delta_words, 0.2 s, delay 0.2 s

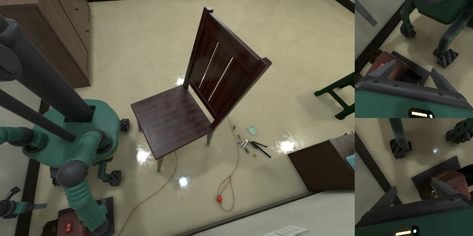R -760 1012 -54, 0 100 1, 100 0 0, 110. L -453 1050 -63, -55 80 23, 75 36 55, 110. Base. Camera 1329, 5 89 46, 100 -5 0

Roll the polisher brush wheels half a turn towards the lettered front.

R right 0 L right 24 down 6 near 17 tipaway 8 ccw 11 tipleft 11 B500500500
